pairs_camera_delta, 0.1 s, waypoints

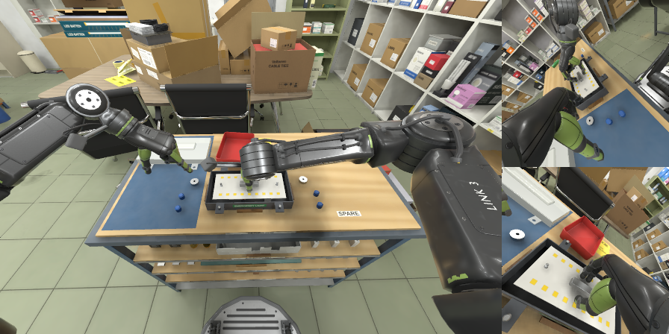R -6 47 552, -1 69 73, -2 -73 69, 34, tips 15 22 124, 24 71 125, 6 72 125, -10 40 66, -21 39 60. L -233 9 504, 1 70 72, -100 3 -1, 72, tips 15 12 123, 15 -106 124, 6 -44 75, -10 -40 66, -21 -39 60. Base. Head 0 46. Camera 497, 0 -69 -72

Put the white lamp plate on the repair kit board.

R: position x=+0 y=+0 z=+0 rotation rx=-0.5 ry=+0.0 rz=-0.7 grip=-8 thumb thumb_x=+0 thumb_y=+4 thumb_z=+0 index index_x=+0 index_y=-4 index_z=+0 middle middle_x=+0 middle_y=-4 middle_z=+0 ring ring_x=+0 ring_y=+0 ring_z=+0 little little_x=+0 little_y=+0 little_z=-1 | L: position x=-1 y=+0 z=+0 rotation rx=+0.0 ry=-0.3 rz=+0.0 grip=+1 thumb thumb_x=+0 thumb_y=+0 thumb_z=+0 index index_x=-1 index_y=+0 index_z=+0 middle middle_x=+0 middle_y=+0 middle_z=+0 ring ring_x=+0 ring_y=-1 ring_z=-1 little little_x=+0 little_y=+0 little_z=-1 | base forward=-1 left=+0 turn_left=+0.0 | head pan=+0.2 tilt=+0.0
